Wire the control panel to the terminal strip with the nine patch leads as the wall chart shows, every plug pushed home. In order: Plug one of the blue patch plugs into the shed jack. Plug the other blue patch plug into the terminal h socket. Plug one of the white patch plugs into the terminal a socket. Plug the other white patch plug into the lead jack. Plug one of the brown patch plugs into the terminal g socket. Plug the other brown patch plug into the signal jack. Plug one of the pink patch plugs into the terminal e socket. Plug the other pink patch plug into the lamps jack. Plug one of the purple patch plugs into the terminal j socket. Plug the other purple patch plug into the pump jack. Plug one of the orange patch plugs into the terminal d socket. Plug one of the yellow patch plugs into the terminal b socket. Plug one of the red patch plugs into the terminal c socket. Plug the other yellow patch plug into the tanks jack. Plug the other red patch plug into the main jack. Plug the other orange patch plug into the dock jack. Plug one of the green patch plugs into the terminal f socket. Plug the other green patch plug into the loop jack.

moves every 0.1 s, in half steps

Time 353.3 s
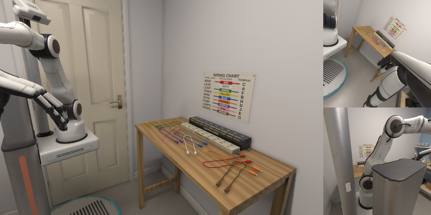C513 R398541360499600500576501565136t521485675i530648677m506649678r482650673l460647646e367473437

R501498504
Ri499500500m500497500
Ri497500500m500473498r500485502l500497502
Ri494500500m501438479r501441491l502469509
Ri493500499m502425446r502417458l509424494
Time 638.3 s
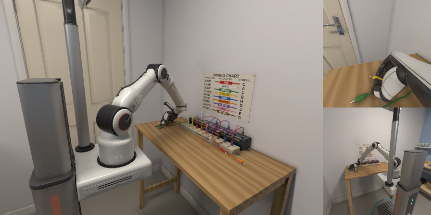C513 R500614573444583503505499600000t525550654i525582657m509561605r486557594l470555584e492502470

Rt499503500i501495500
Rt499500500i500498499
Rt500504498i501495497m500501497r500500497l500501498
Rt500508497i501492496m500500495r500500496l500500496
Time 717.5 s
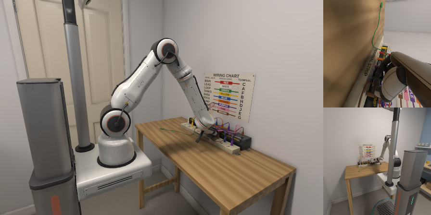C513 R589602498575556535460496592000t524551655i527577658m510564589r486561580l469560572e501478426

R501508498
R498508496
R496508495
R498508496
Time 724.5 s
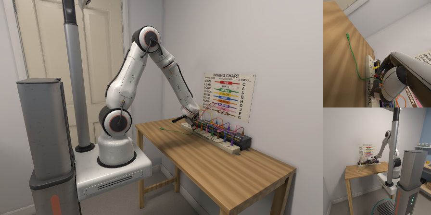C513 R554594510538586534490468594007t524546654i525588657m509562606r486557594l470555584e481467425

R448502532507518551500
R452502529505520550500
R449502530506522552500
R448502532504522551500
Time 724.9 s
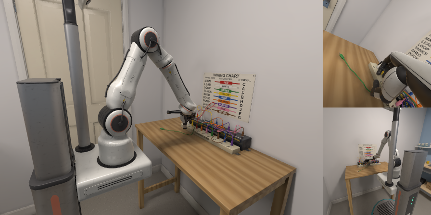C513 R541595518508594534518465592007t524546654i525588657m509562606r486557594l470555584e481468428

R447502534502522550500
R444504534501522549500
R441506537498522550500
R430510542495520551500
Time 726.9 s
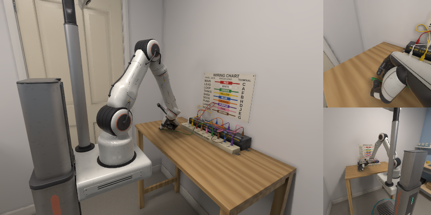C513 R503611541453582533558500582007t524546654i525588657m509562606r486557594l470555584e482475447

R492520502
R497516498
R499510497
hold
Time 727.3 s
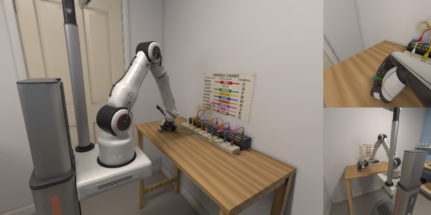C513 R502614542453582533558500582007t525546654i525587656m509562606r486557594l470555584e483477449

Rl500500501
Rt499504501i500496501
hold
Rt499504500i500495500
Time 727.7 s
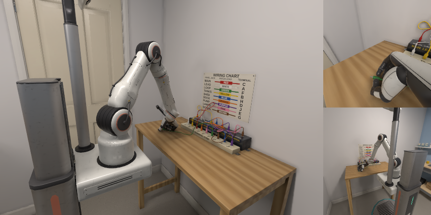C513 R502614542454582533558500582003t525549655i525584657m509562605r486557594l470555585e483477449

Rt499503500i501495500
Rt499503500i501495500
Ri501495500
Rt499500499i500499499
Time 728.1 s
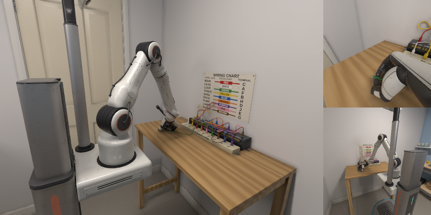C513 R502614542454582533558500582000t526550655i526580657m509562605r486557594l470555585e483477449

Rt499504498i500496497m500500497r500501497l500500498
R498504499t500507497i501493496m500499495r500500496l501500496
Rt499508497i501492496m500500495r500500496l501501496
Rt500508497m500500495r500500496l501501496
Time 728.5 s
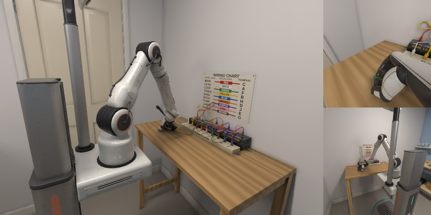C513 R502615542454582533558500582000t526551654i526578655m509562600r486557590l470556581e483477449

Ri501493497m500500495r500500496l501501496
Rm500500496r500501496
Rm500500496r500501496l500501497
Rm500500496r500501496l500501497
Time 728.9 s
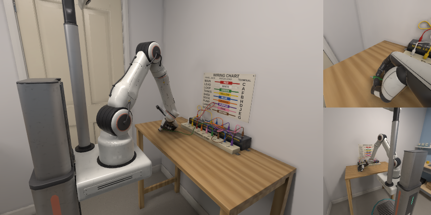C513 R502615542453582533558500582000t526551654i526578656m509562594r486558585l470557576e483477449

R499492497m500500496r499501496l500501497
R499474497m500501496r499501496l500501497
R507450492501500494500t500506498i501494498r499501497
R518432485504498481500i501495498m500502498r500502498l500501498
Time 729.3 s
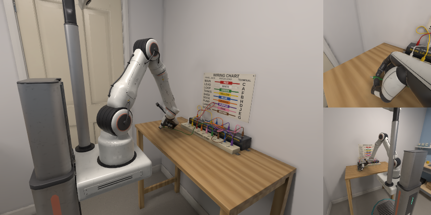C513 R504608542456583534558497582000t525551654i526578656m509563590r486559580l469559573e480474446

R534422474502498469500i501494497
R556424461499498460500t500507497i501493496r500502499
R568428452494496452500
R571436452490494447500t501509497i502492497
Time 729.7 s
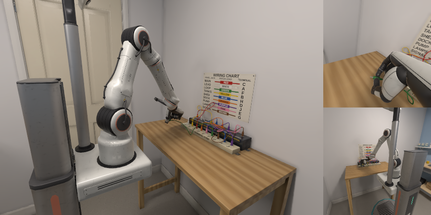C513 R518592533485594532552480583000t525551654i526578656m509564589r486561579l469559572e470465432

R571442456486490445500
R570448461484486446500
R572454469483482448500
R574458474482480449500
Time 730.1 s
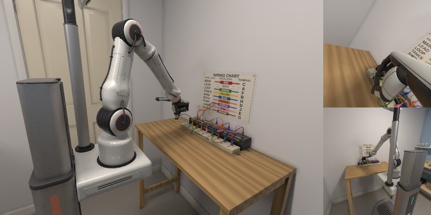C513 R535582525519596522533473591000t525552655i527578657m509564589r486561579l469559572e463462422

R575464480483476450500
R575466487485474451500
R577472493485472451500
R575476499488470453500
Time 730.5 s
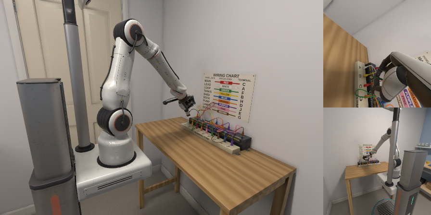C513 R553575523549585518503477597000t525552655i527578657m509564589r486561579l469559572e465462422

R580480503488470453500
R581486509490470454500
R587492515492470455500
R595502517492470455500
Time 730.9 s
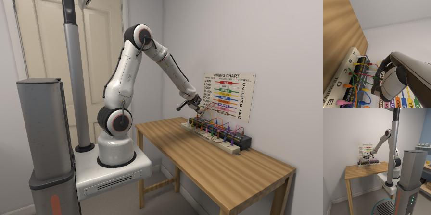C513 R573572526570567526475489596000t525552655i527578657m509564589r486561579l469559572e474465427

R588526527491474460500
R564560536493480473500
R546568544495486485500
R533544550
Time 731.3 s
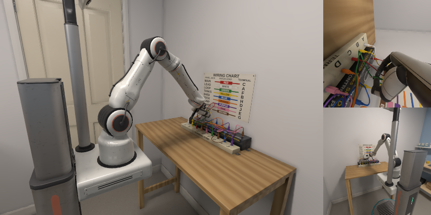C513 R587582535576556533461500592000t525552655i527578657m509564589r486561579l469559572e489475437

R524518549501498498500t501509496i501491495
R518502539
R511498525
R503496511
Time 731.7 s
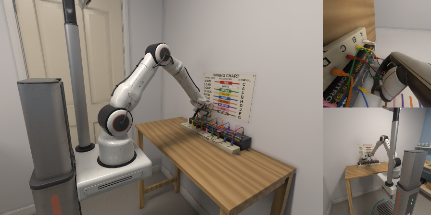C513 R591584543576556533460500592000t525552655i527578657m509564589r486561579l469559572e494480442

hold
Rt500507497i500494497
Rt500505498i500496498
R501500498m500500501r500500501l500500501
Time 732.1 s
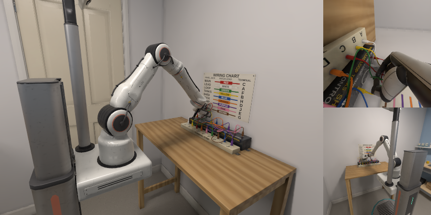C513 R591584543576556533460500592000t524551655i526578657m509564589r486561579l469559572e494480442

R505512503
R510522506m500499502l501499501
R507524504
R500516500501500498500
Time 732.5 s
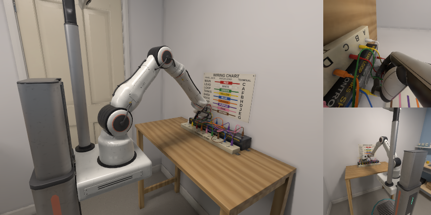C513 R593588544576556533460500592000t524551655i526579657m509563591r486561581l469559573e497483444

R491508495i501495498
R484504492t501506497i501494497m500501500
R482500491t501507497i501493497m500501499l500501500
R482498491t501508497i501492496r499501499
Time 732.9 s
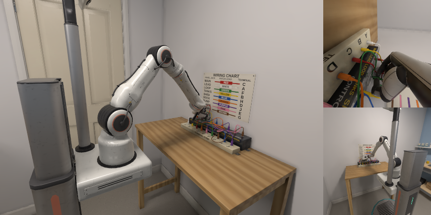C513 R590589543577555533460500592000t524552655i526578657m509564590r486561580l469559573e496482444

R478498489t501507497i501493497m500500499l500501499
R476500490t501505498i501495498
R484498492l501499500
R495496497
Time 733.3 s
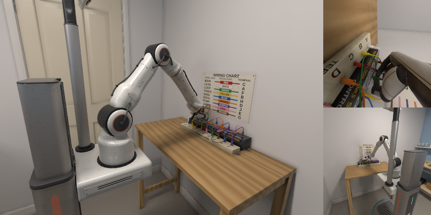C513 R586589542577555533460500592000t524551655i526578657m509564589r485561580l469559573e494480443

R504492500m500500501r500499501l501499501
R511490502
R517486503m500500502
R520486505
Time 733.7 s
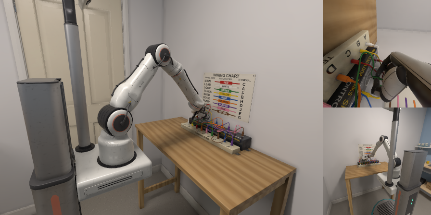C513 R589587543577555533460500592000t524551655i526578657m509564591r486560581l469559573e494480443

R519492504
R514498504
R508500502
hold
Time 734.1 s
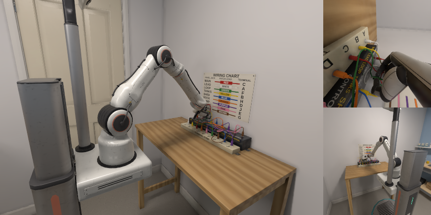C513 R592587544576555533460500592000t524551655i526578657m509564591r486560581l469559573e496482444

R499498497
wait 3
R497500498
R495504497
R497506498
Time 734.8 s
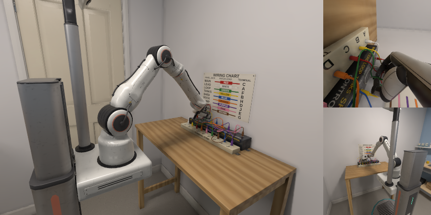C513 R591588544577555533460500592000t524551655i526578657m509564591r486560581l469559573e496482444

R498506499
R498504499
R499506497
R499506497
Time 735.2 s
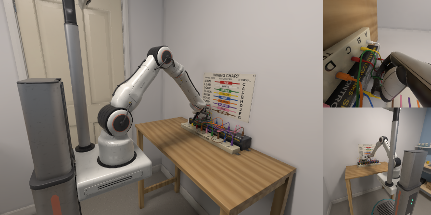C513 R591590544576555533460500592000t524551655i526578657m509564591r486560581l469559573e497483445

R499506497
hold
Ri501495497m500500499
Rt501507497i501494497r500501499
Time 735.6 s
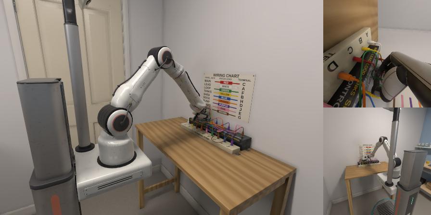C513 R591590544577555533460500592000t524551655i526578657m509564591r486560581l469559573e497483445

Ri501493496m500500498l500501499
Rt501510495i502491495m500500499
R500502496502500501500t502514493i503487493
R501504494505500503500t502515493i503486492
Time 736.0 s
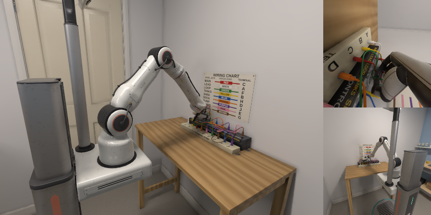C513 R591591544576555534460499592000t525552655i527578657m510564590r486561580l468560572e497483445

R501508494505500503500r500500499
R500510496503500502500m500500499
R499510497
R499510497
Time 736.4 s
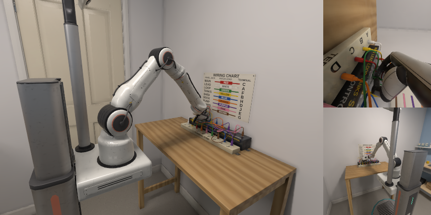C513 R591592544575555535460496592000t524552655i527578657m510564589r486561579l468560572e498484445

R498508496
R496510495
hold
R499508497
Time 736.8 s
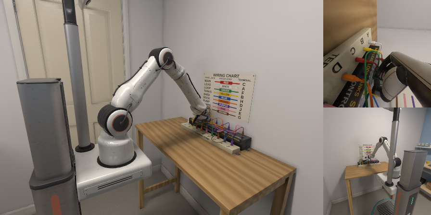C513 R591592543575555535460496592000t523552655i527578657m510564589r486561579l468560572e498484445

hold
hold
R500502500496500500500t504520490i503480488
R502500501491500499500t504522489i503479487m500500501
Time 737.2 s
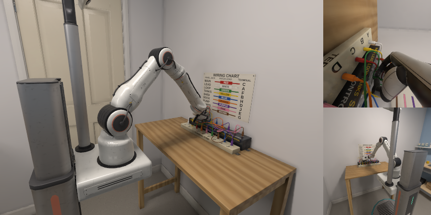C513 R591592544576556534460498592000t524552655i527578658m510564589r486561579l468560572e498484445

R500498500t503516491i502485490m500499504r500499502l501499502
Rt501506497i500497496m499499508r500499506l501497507
R500498500t501498499i499505499m499501510r500497512l502496508
R500498500t501497500i499506500m500501507l501498509
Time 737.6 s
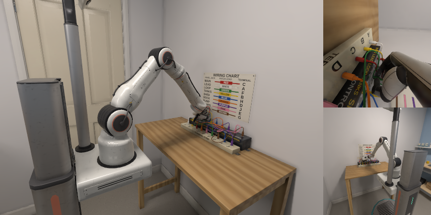C513 R591592543576557533460500592000t524552654i526580656m509563598r486558589l470556580e498484445

Rt501496500i499507500m500501506r500499506
Rt501496501m500500505r500500503l500500503
Ri499507502m500500506
Rm500499506
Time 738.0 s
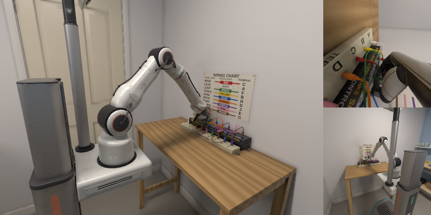C513 R591592543576557533460500592002t525549655i526582655m509563605r486558593l469555584e498484445

R501492503i499507503m500499505
R502486504m499499503
R505472503
R505460503500502500500t499503500i499501502m500500499
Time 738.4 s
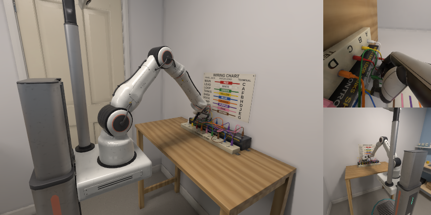C513 R592589543576556533460500592004t525548655i526586657m508561609r486558593l470555584e497483444

R502472501t499506500i500496501m500500497
R500486500i500494500
Rt500504500i501494499
Rt500503500i501494499
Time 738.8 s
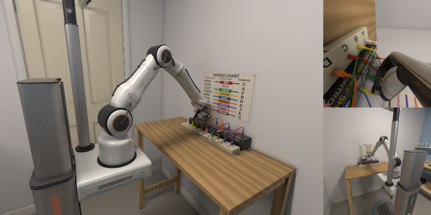C513 R592587544576557533461500592000t524554655i526580657m509561606r486558593l470555584e496482444

Rt500503499i501494499m500501500
Rt500499500i500495500
Rt501504497i501495497m500501499
Rt502514493i502488493m500500496r500500497l501501497
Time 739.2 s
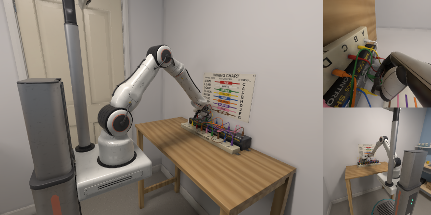C513 R592586544576557533461500592000t525554655i527576657m509562605r486558593l470555584e496482444

Rt503522489i504481488m500500495r500500496l501501496
Rt502519490i503483489m500500495r500500496
Rt503519490m500500495r500500496l501501496
R499502497i504482489m500500496r500500496
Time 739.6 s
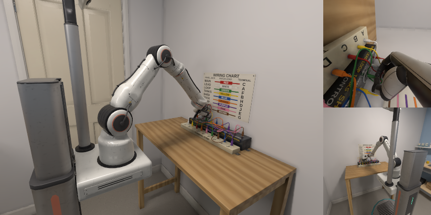C513 R592586544576557533461500592000t525556655i528576657m509562598r486558588l470557579e496482444

R499506497t502517491i502484490m500500496r500501496l501501497
R498510496t502519490i503482489m500500496r500501496l500501497
R496516495t503521488i504480487m500500496r500501496l500501497
R494520494t504522488m500500496r499501496l500501497
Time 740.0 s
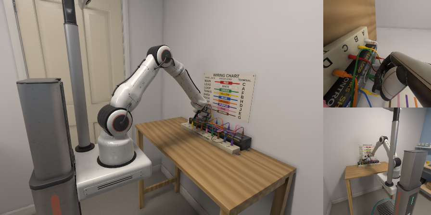C513 R592587544576556533461499592000t524556654i527576657m509562593r486559583l470558575e496482444

R495522492m500501496r499501497l500501497
R499522495r499502498
R502522497
R504524498
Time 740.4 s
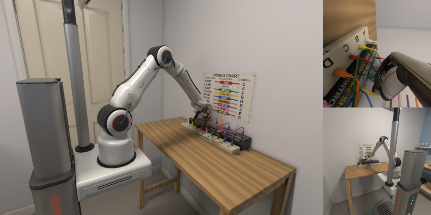C513 R592587544576556533460499592000t524556655i527576656m509563589r486560580l469559572e497482444

R500524496
R499524495
hold
hold
R498512496t504519489i504481488m500501501l500500501
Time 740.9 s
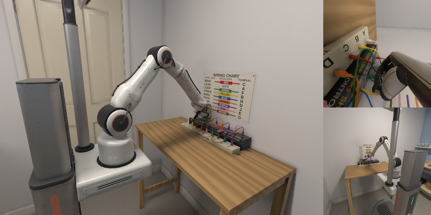C513 R592587544576556533461499592000t524556654i527576656m509563589r486560580l469559572e497483444

R499502497500500500500t502511494i502490494m500499507r500499505l501497503
R500500500t501497499i499505499m500498508r500498506l501499506
Rt501492500i499509500m500499508r500497510l501498507
R498500499t500491501i498510501m500500505
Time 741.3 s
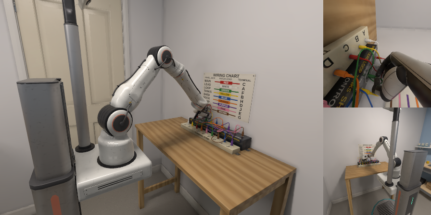C513 R593588544576556533461499592000t524553653i526580655m509561598r486558587l469557579e497483444

Rt501492501i499508501r500499506
Rt500496501i499506501m500500503l500500502
Rm500500503l500500502
R495494497m500500503l500500502
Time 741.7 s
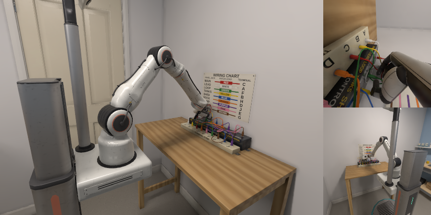C513 R592588544576556533461499592006t524546655i525586656m509562602r486557593l469556582e497482444

R491492495t500501500m500500503l501500502
R485490491t500504499i500499500l501499502
R479490488t501507497i501495498m500500497r500501497l501500498
R476480486499500502500t500501500i500499500m500500501r500500501l500500501
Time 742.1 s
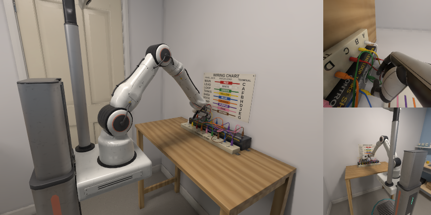C513 R589586542576556533460499592002t525550654i525586656m509561604r486557593l470556583e494480443

R473470484497500505500t500502499i500497499m499500500r500500499l500500499
R471464482496500507500t499497501i499501501m499501503r500500502l500499502
R471464482497500505500i500500501
R472464481497500505500
